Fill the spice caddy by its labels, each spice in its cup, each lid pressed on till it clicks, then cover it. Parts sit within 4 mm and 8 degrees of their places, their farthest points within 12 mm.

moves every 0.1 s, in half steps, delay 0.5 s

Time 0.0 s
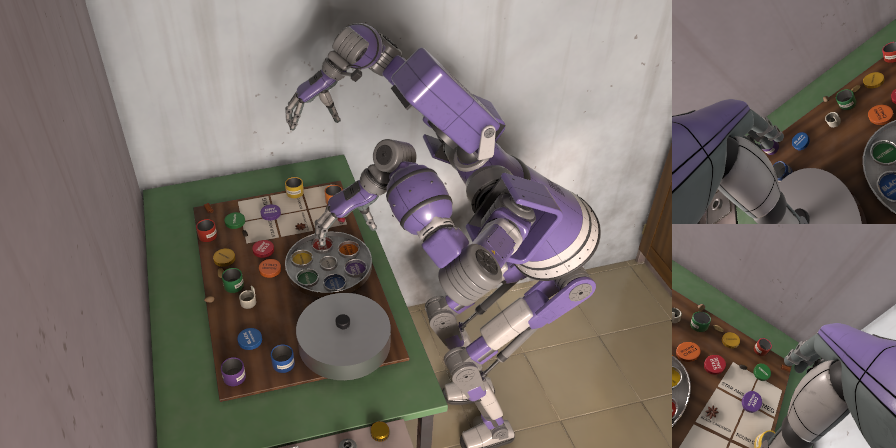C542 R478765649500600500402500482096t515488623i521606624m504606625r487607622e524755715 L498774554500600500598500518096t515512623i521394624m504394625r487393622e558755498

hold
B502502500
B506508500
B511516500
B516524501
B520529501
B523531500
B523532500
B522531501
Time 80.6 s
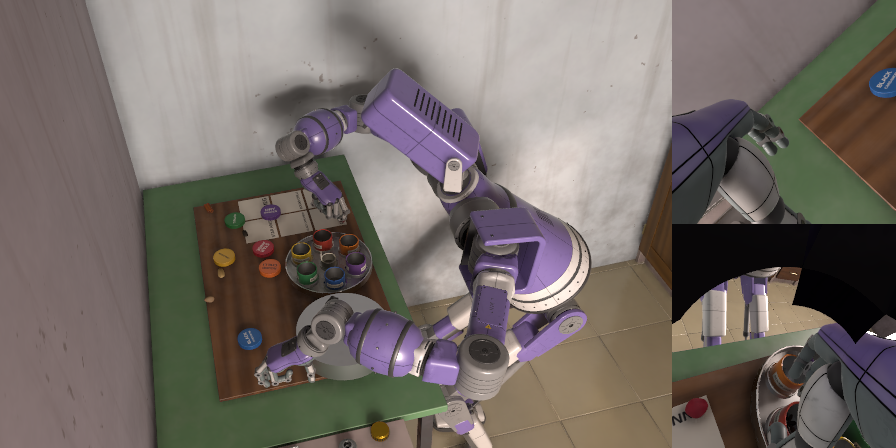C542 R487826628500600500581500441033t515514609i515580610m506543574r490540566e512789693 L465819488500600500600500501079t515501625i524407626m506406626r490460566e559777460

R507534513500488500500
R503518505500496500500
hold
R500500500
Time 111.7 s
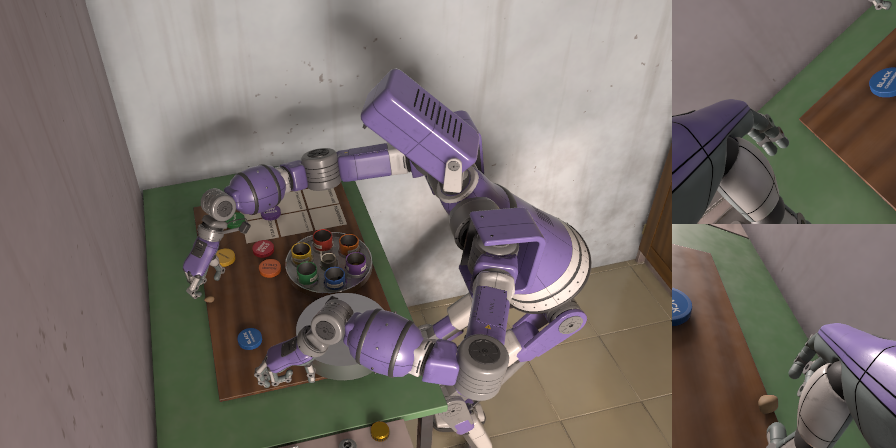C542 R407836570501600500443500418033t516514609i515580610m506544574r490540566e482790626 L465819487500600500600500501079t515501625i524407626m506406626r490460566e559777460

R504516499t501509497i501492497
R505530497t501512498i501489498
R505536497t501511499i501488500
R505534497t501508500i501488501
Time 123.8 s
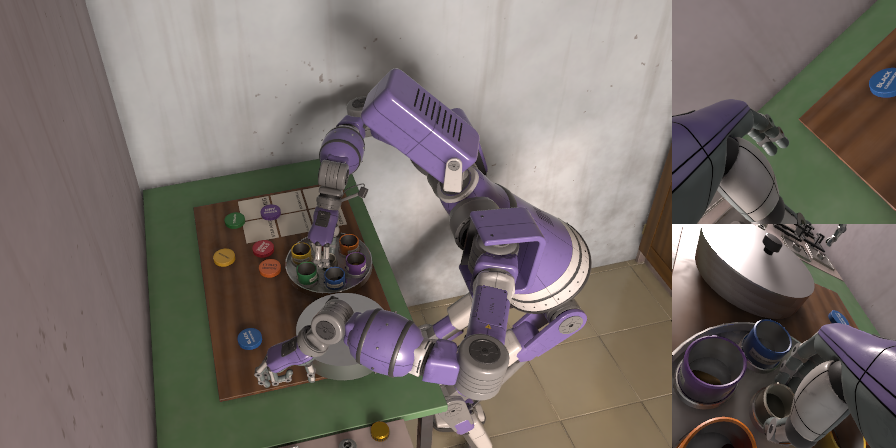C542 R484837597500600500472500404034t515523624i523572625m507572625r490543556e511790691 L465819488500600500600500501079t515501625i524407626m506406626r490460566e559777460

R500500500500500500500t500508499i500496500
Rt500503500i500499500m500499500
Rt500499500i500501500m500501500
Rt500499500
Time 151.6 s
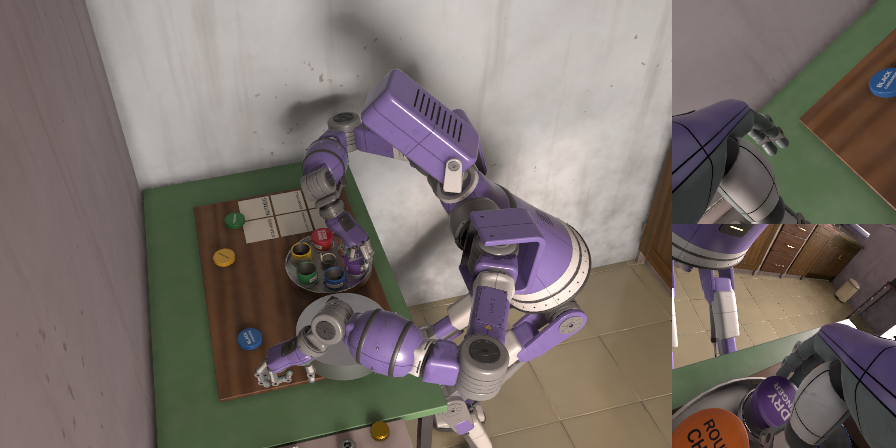C542 R502832592500600500572500430052t515513624i524580625m506580625r490542556e497793677 L465819488500600500600500501079t515501625i524407626m506406626r490460566e559777460

R502474498510500508500t500498500i500502500m500503500
R497466503514500515500t500494500i499505500m500506500r500499501
R488468511516500519500t500493500i499507500m500506500r500499505
R475482524513500513500r500499505
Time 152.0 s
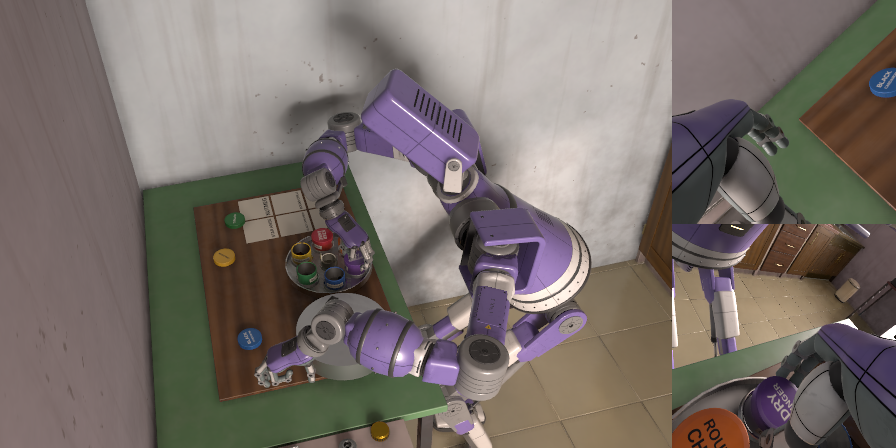C542 R502832592500600500572500430055t515511624i524581625m506582625r490542556e497793677 L465819488500600500600500501079t515501625i524407626m506406626r490460566e559777460

R467498534510500508500i500503500r500499506
R474516528m501501500r500499505
R485526516e508502510
R493528506500500502500
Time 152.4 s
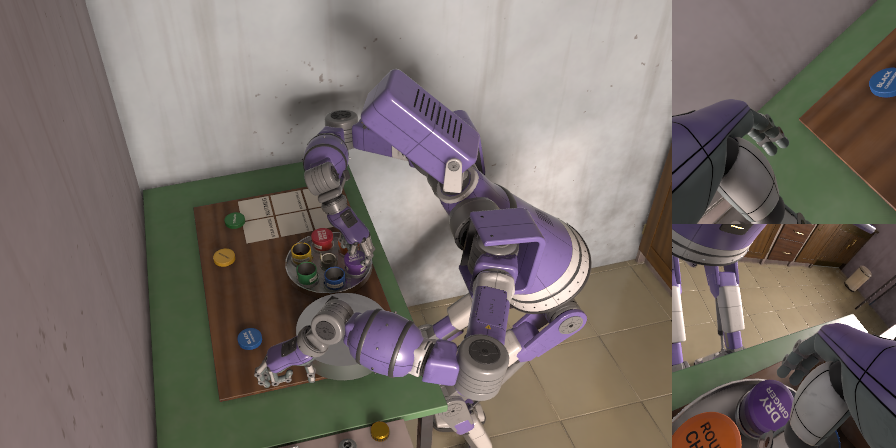C542 R501826593490599509571513431066t514506624i523587625m506587625r490542558e495788674 L465819488500600500600500501079t515501625i524407626m506406626r490460566e559777460

R495528505
R495532505
R493534506
R493534506m499501501r500500501
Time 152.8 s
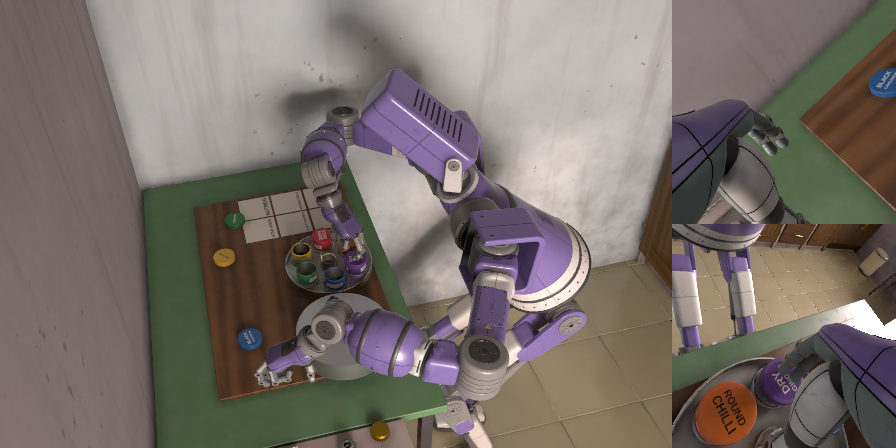C542 R495828598487598513570518431070t514504624i524589625m507589625r490540565e496788677 L465819488500600500600500501079t515501625i524407626m506406626r490460566e559777460

hold
Ri500500501
Rm499502502
R495530505t501498500i500503501m499504502
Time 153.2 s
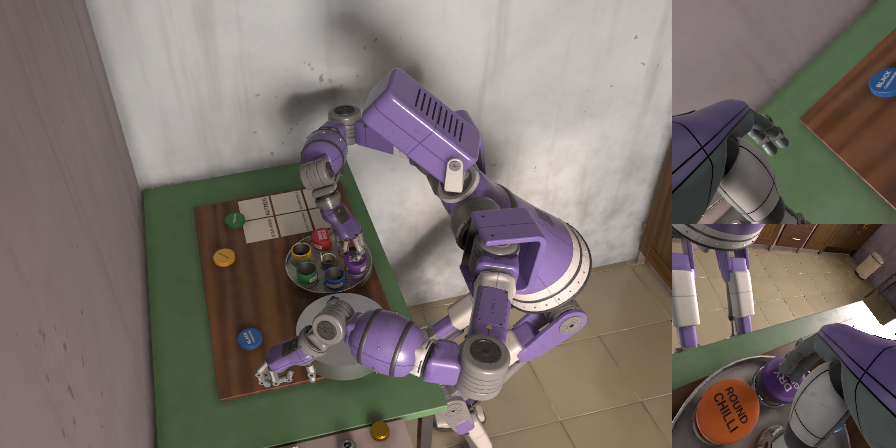C542 R495829598489599510571515431070t514504624i524589625m507589624r490540565e497788678 L465819488500600500600500501079t515501625i524407626m506406626r490460566e559777460

R497516503t501493500i500508501m499511502
R500500500t500491500i500513500m499516501
R502484498t500493500i500514499m499516501
R499470496505502505500m499515500
R476464501502510502500i500499500m500503499
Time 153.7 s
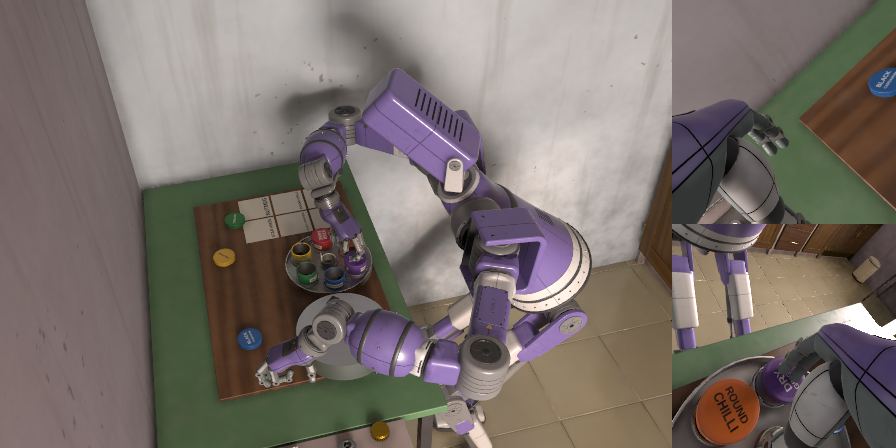C542 R495829598490599509571514431070t514504624i524589625m507589624r490540566e497788678 L465819488500600500600500501079t515501625i524407626m506406626r490460566e559777460

R448468505500520500500i500496501m501495499
R424478509498528498500m501494500
R412488509495534497500e500492500
R408492510495536497500i500499500m500498500e500492500
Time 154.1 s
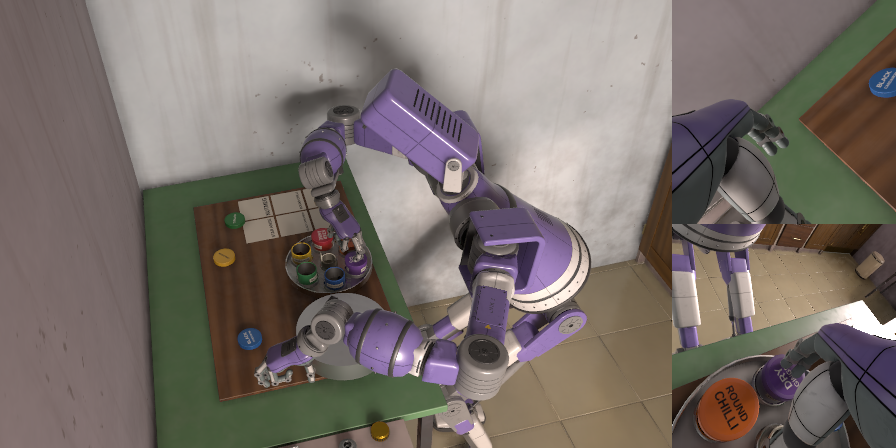C542 R495825598487598513570518431095t515494624i524604625m505605626r490540566e496787677 L465819487500600500600500501079t515501625i524407626m506406626r490460566e559777460

R408494510496536499500e497496497
R408496510496536499500e494498491
R408500510494536499500e491500488
R406500511494536499500e491500486
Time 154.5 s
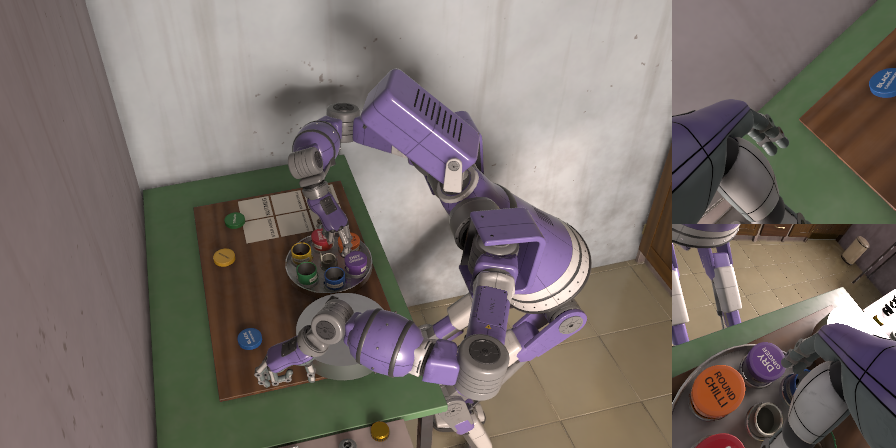C542 R483820600491599513559516421091t515494624i524600625m506601625r490540566e496785677 L465819488500600500600500501079t515501625i524407626m506406626r490460566e559777460

R406502511494536499500e488498482
R408504510494534501500
R408510510494534501500
R410514510494536501500
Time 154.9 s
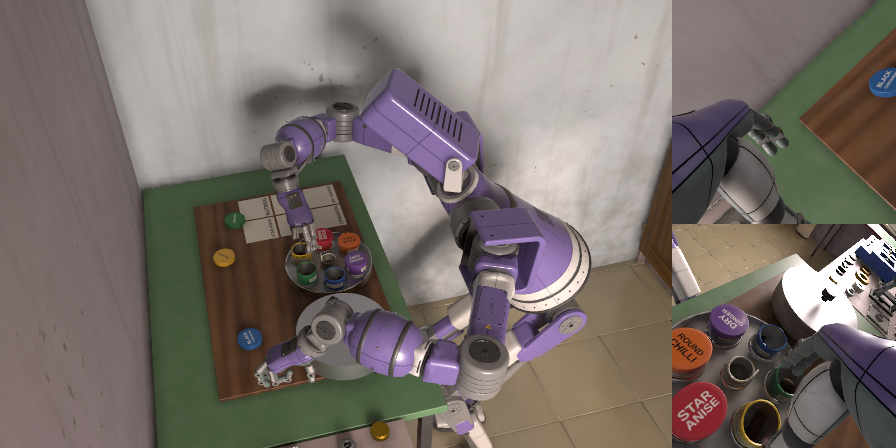C542 R461819602497599511533511406090t515494624i524599625m506599625r490540566e495784675 L465819488500600500600500501079t515501625i524407626m506406626r490460566e559777460

R408522510494536501500
R408530510495536503500
R412538509495534503500
R424544509497530503500
